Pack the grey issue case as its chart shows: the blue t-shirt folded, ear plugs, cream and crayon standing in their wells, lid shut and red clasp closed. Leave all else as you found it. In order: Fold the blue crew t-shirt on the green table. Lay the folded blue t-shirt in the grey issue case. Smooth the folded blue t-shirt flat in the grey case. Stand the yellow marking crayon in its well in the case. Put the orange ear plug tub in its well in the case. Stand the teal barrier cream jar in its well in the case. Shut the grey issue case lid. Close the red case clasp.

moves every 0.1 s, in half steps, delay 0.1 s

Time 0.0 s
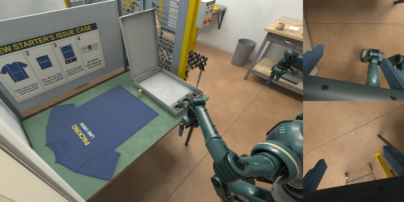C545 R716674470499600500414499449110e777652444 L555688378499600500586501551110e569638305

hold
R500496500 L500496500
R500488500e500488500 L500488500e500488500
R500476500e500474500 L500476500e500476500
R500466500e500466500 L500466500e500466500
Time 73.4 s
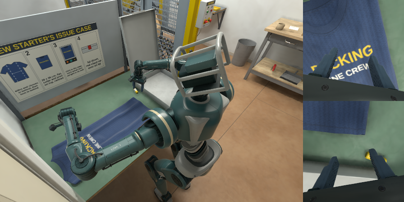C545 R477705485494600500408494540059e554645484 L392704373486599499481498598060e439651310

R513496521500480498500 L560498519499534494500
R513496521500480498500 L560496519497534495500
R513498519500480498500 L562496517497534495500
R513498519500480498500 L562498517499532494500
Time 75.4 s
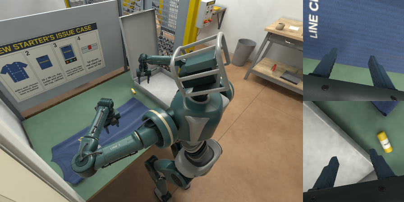C545 R487702502500600500402500482059e560644487 L443702388500600501570500571060e437653313

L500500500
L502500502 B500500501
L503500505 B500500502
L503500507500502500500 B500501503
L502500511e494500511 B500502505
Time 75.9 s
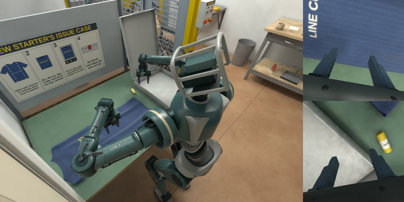C545 R487702501500600500402500482059e560644487 L443702388500600500570500571060e437654314

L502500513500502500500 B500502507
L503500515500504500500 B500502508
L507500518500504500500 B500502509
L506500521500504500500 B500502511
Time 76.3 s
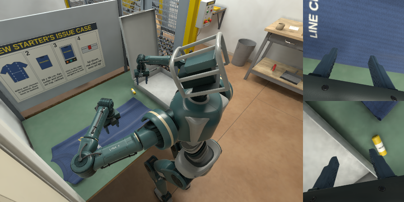C545 R483702499500600500402500479059e557644487 L443702388500600500570500571060e436655314

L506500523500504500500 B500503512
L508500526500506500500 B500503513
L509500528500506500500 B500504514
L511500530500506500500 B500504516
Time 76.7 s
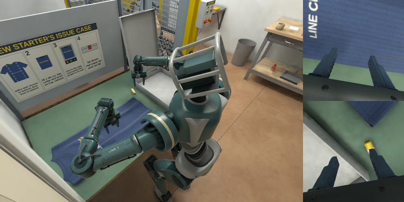C545 R477702495501600500403500476059e552644486 L443702388500600500570500571060e435658315

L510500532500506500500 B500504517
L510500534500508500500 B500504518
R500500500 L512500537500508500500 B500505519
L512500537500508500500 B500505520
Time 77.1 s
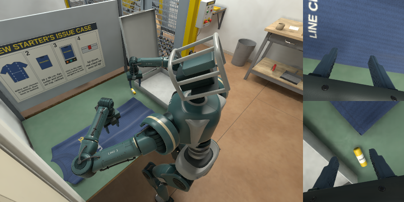C545 R470702490501600500404500470059e544644484 L443702388500600500570500571060e434662316

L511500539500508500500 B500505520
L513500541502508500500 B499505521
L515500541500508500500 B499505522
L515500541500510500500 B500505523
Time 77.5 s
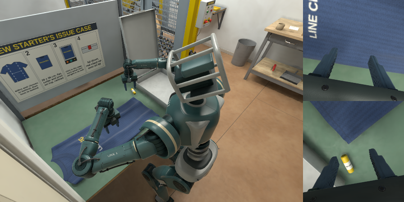C545 R461702482501600500407500464059e536644482 L443702388500600500570500571060e434666316

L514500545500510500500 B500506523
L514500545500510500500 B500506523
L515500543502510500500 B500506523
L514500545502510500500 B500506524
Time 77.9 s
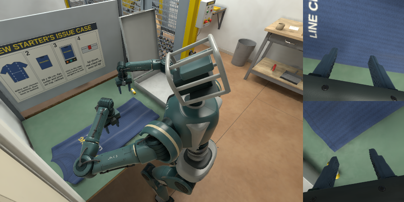C545 R451702473501600500409501458059e526644478 L443702388500600500570500571060e434668317

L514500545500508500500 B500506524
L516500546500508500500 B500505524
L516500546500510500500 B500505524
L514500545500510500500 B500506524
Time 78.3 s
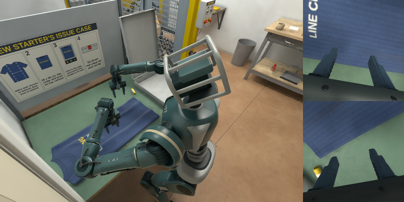C545 R442702463501600500413501451059e517644474 L443702388500600500570500571060e435670317

L514500545500510500500 B500506524
L515500543502510500500 B499506524
L515500543502510500500 B499506523
L515500543500508500500 B500506522
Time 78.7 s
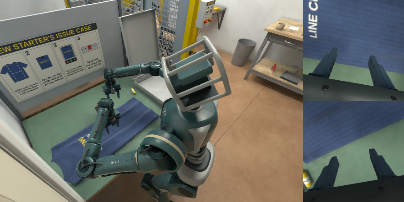C545 R434702452501600500417500445059e507644469 L443702388500600500570500571060e437670317

L513500543500508500500 B500505522
L513500541500508500500 B500505521
L514500537500508500500 B500505520
L512500537500508500500 B500505520
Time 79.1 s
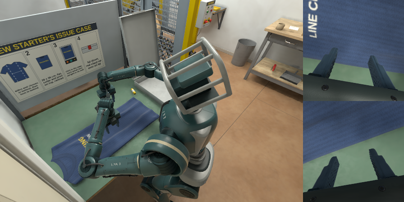C545 R427702442501600500421500439059e499644463 L443702388500600500570500571060e438670317

L510500534502508500500e498490532 B500504519
L510498532502508500500 B500504518
L510500532500506500500 B500504517
L509500530500506500500 B500504515
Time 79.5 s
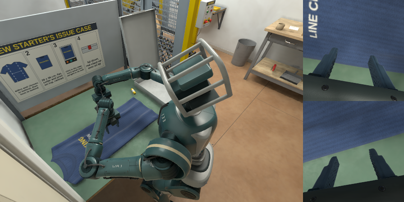C545 R422702434501600500424501435059e493644458 L442702388500600500570499571060e440669316

L510500526500506500500 B500504514
L510500524500506500500 B500503513
L506500521500504500500 B500503512
L506500521500504500500 B500502511
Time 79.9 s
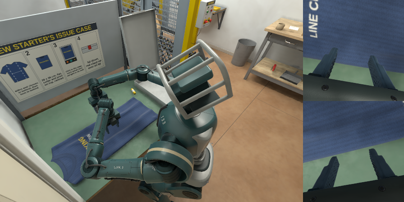C545 R418702427501600500427501432059e488644454 L443702388501600500570499571060e442669316

L505500517500504502500 B500502509
L503500515 B500502508
L504500513502502500500 B500502507
L503500509 B500501505
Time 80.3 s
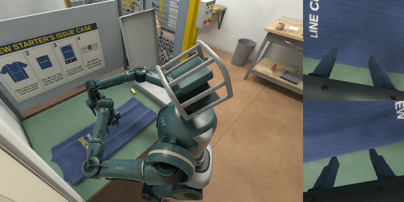C545 R416702422501600500429500430059e484644452 L442702388500600500570500572060e443668316

L503500507500502500500 B500501503
hold
L500500502
hold
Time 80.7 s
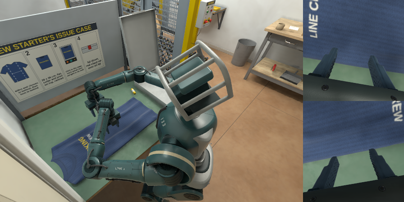C545 R416702421501600500430500429059e483644450 L443702388500600500570500571060e443668316

hold
hold
R500506500 L513506494e497494491
R502512500 L526512489e495486483
R502522500 L531520487e495486483
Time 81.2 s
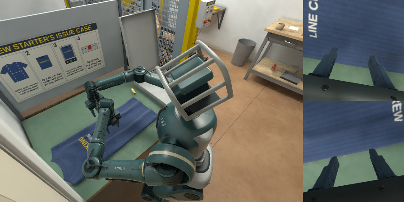C545 R416702421501600500430500429059e483645451 L444702387500600500570500571060e443668315

R500530500 L528528489e497492485
R500538500 L524534490e499500486
R500540500 L522538492e502512488
R502542500 L518540491e505522493
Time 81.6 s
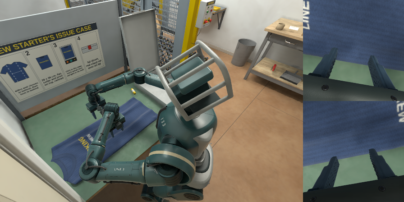C545 R416709421501600500430500429059e483648451 L450708385500600500570500571060e442666312

R502542500 L516540493
R500538500 L513536494
R500534498 L509530497
R500524498 L506522499
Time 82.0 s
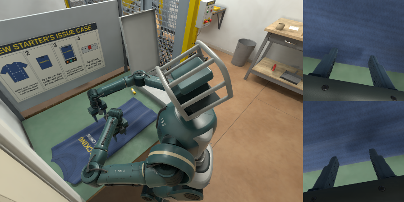C545 R416718421501600500430501429059e483652450 L453717383500600500570500571060e443671310

R500516500500500502500 L504514499
L502508498
hold
hold
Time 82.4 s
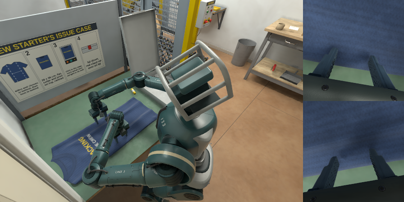C545 R416722421500600500430500429059e483654450 L454720383500600500570500571060e444672309

hold
R500502500
R500506500 L500504500
R500508500 L500506500
R500508500 L500506500
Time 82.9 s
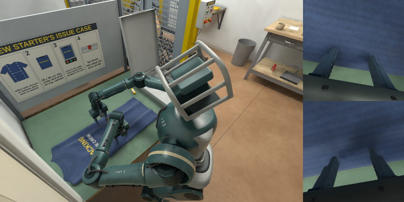C545 R416722421500600500430500429059e483654450 L454721383500600500570500571060e444673309

R500508500 L500506500
R500510500 L500508500
R500510500 L500508500
R500508500 L500506500
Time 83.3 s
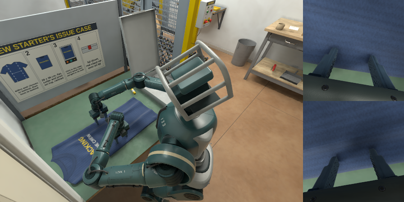C545 R416724421500600500430500429059e483655450 L454723383500600500570500571060e444673309

R500506500 L500506500
R500508500 L500508500
R500508500 L500508500
R500508500 L500508500
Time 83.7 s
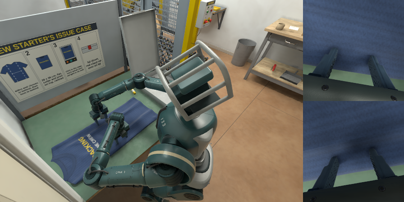C545 R416726421500600500430500429059e483656449 L454724383500600500570500571060e445674309

R500508500 L500508500
R500508500 L500506500
R500508500 L500506500
R500508500 L500508500
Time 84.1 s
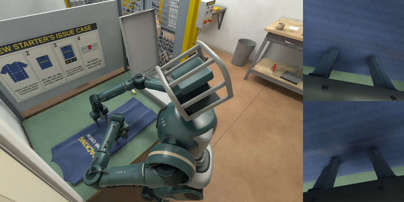C545 R416727421500600500430500429059e483657449 L454726383500600500570500571060e445675309

L498508500
L498508500
R500510502
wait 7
R500510500500500498495 L500506500498500500494
hold
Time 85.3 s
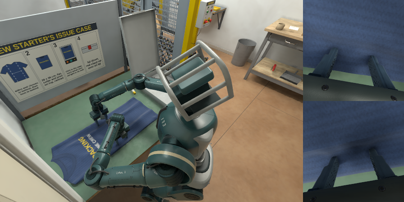C545 R416727421500600500430500429059e483657449 L454726383500600500570500571060e445675309

hold
R502508502 L498508500
R502508502500500500494 L498508500500500498495
R502510502
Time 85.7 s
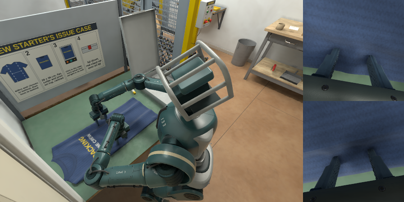C545 R416727421500600500430500429055e483657449 L454726383500600500570500571054e445675309

L500506500
hold
R502510500500500498495 L500506500500500500495
L500508500
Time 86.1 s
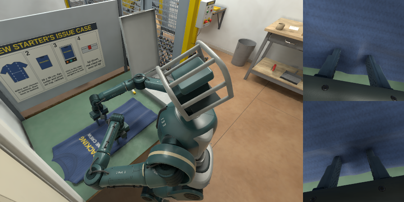C545 R416727421500600500430500429045e483657449 L454726383500600500570500571045e445675309

hold
hold
R500510500500500500495 L500506500500500500494
hold
hold
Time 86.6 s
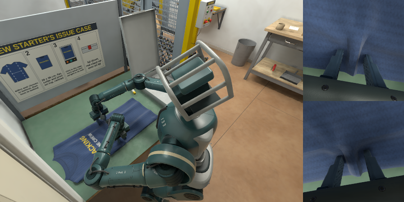C545 R416727421499600500430499429039e483657449 L454726383499600500570500571039e445675309

hold
R502508502500500498494 L498508500498500498495
hold
R502510500 L500506500500500500500
hold
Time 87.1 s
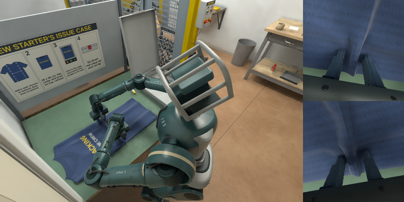C545 R416727421500600500430500429034e483657449 L454726383500600500570500571034e445675309

R502510500500500498495 L500508500500500500495
hold
L500506498
hold
R502510500500500500495 L500508500500500500494
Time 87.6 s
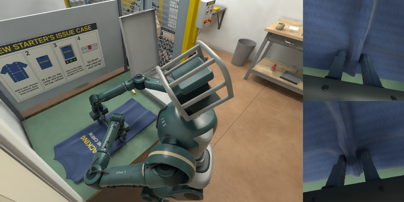C545 R416727421500600500430500429029e483657449 L454726383500600500570500571030e445675309

hold
hold
hold
R502510500500500498494 L500506500498500498495
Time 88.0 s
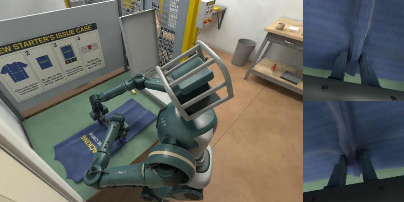C545 R416727421499600500430500429025e483657449 L454726383499600500570500571024e445675309

hold
hold
L500508500500500500500
R502510502500500498494 L498508500500500500494
hold
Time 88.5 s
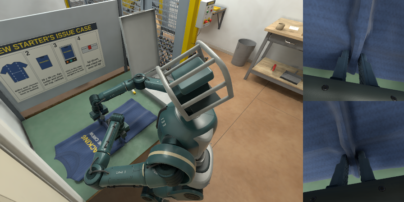C545 R416727421499600500430500429019e483657449 L454726383500600500570500571020e445675310

L500506498
R500510500
R500510500500500500493 L500508500500500500493
R502510500500500500493 L500508500500500500493
hold
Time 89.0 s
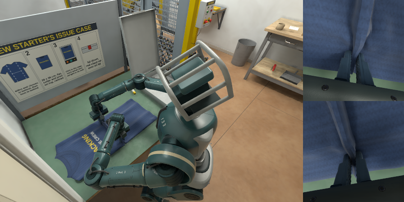C545 R416727420499600500430500429008e483657449 L454726383500600500570500571009e445675309

hold
hold
hold
L498506498
hold
L500508500
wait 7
L500506500
hold
hold
hold
hold
L500508500
hold
hold
hold
hold
L498506498
hold
L500508500
hold
hold
hold
hold
hold
L500506500
hold
hold
hold
hold
L500508500
hold
hold
hold
L500506500
hold
hold
hold
L500508500
hold
hold
hold
R502512502
L500506500
R502510502
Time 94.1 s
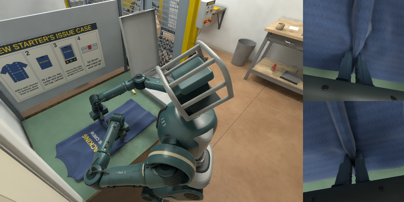C545 R416727420499600500430499429008e483657449 L454726383500600500570500571008e445675309

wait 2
R504502503500500498500 L498498498
R504490501501500496500 L498486498498498500500
R502476500 L498472498500498500500
R498460498 L500462498
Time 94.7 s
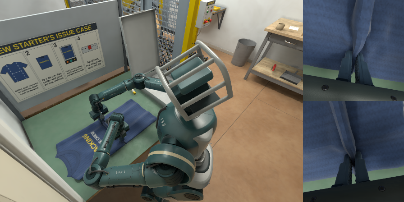C545 R416725421501600500430501429008e483657449 L454724383500600500570500572008e445675309

R498456498 L500458498502500502500
R500458500 L500456500502500502500
R500458500 L498458498
R500458498 L498458498502500502500
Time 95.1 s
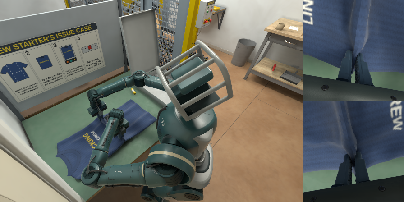C545 R416716420501600501430501429008e483652450 L454714383499600501570500572008e444671309

R499458496 L500458498
R500458498 L500458500502500502500
R500458498 L500458500e491462496
R500458498 L500458498502500500500e489452492
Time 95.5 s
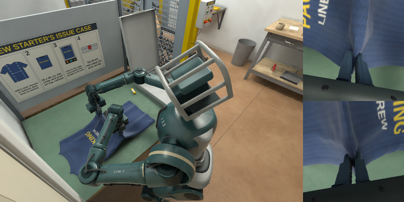C545 R416706420501600500430501429008e483647450 L454705382497600503570500572008e442667309

R498456498 L498458498502500502500e492460497
R498458498 L498460498502500502500e496468501
R500458498 L500458498e496464499
R500458498 L500458498502500500500e496454497
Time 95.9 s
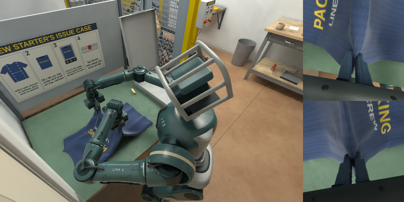C545 R416697419501600500430501429008e483643450 L454696382496600504570500572008e441658309

R500458498 L500458500502500502500e497460495
R500458498 L500458498502500502500e498470498
R500458498e501492496 L500458498502500502500e499462496
R500458498e501480494 L498458498502500502500e503454494
